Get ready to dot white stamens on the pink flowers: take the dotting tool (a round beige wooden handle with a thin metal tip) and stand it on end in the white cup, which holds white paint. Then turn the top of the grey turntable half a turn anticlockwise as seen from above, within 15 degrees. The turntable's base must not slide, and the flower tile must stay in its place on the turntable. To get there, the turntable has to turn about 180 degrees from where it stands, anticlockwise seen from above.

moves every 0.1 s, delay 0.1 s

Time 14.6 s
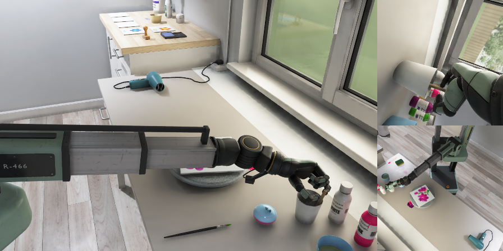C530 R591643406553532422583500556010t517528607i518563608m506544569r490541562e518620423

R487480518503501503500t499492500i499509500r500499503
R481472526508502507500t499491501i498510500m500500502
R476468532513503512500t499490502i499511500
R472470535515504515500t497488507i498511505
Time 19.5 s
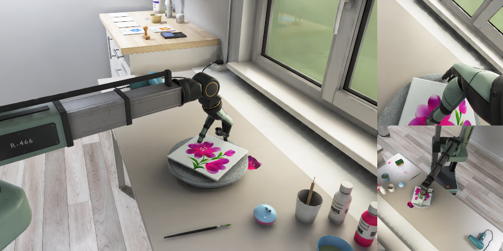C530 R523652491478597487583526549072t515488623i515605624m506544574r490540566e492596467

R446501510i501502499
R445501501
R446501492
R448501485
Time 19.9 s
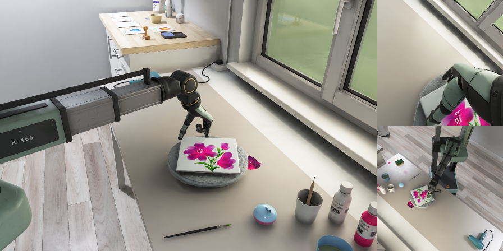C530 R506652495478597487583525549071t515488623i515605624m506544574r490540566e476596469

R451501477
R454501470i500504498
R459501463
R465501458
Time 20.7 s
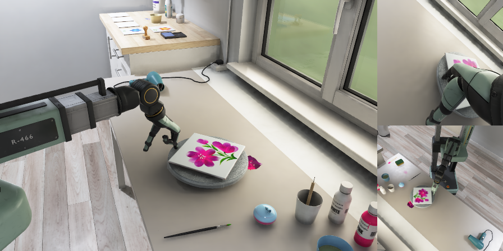C530 R478652473478597488583525549071t515488623i516605624m506544574r490540566e448597446

R497501472
R500501479i499505497
R500501487i499506497
hold
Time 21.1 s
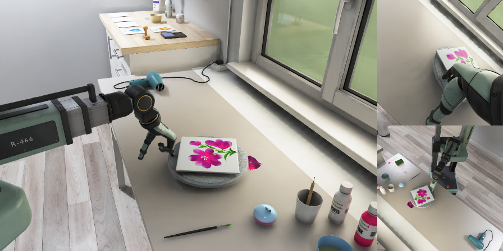C530 R477652464478597488583525549072t515488623i515606623m506544574r490540566e447597440

Ri500506497
R501501500
hold
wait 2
R500493500
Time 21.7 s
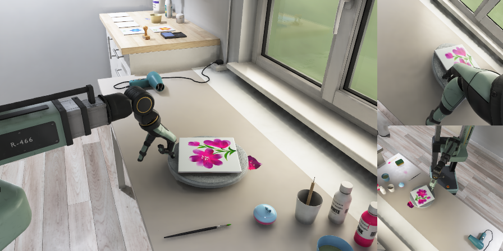C530 R477652463478597487583526549072t515488623i515607623m506544574r490540566e447597438

R499483500i500506497
R497468498i500505497
R493455495i500499500
R486448490i500498501
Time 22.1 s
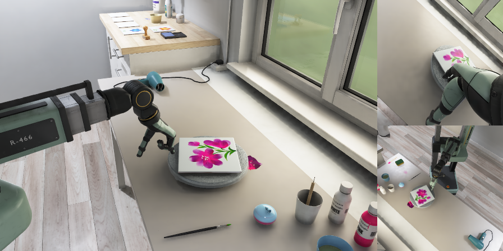C530 R476644462478597487583526549073t515488623i515608623m506544574r490540566e446590438

R480446486i500498501
R477452484
R477460483
R480472486
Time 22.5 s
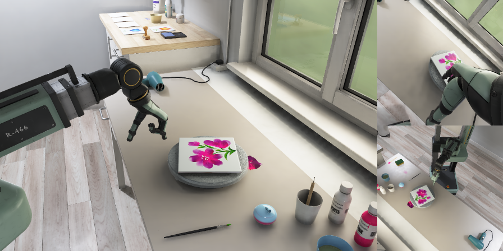C530 R470629458478597487583526549072t515488623i515606624m506544574r490540566e441580435

R485481489
R491490494
hold
hold
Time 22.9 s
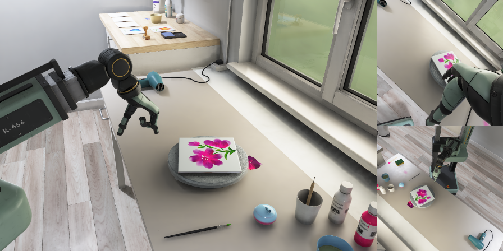C530 R465623454478597487583526549072t515488623i515606624m506544574r490540566e436574431

hold
hold
hold
hold
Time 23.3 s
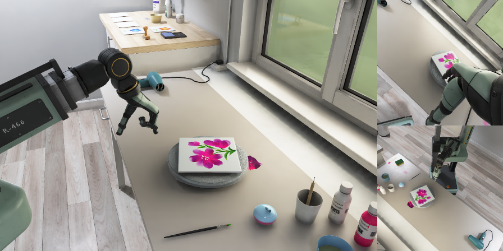C530 R465623454477597487583526549072t515488623i515606624m506544574r490540566e436574431

hold
hold
hold
hold
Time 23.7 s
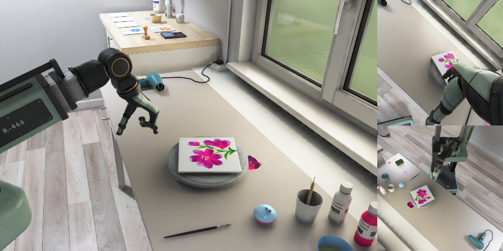C530 R465623454477597487583526549072t515488623i515606624m506544574r490540566e436574431

done
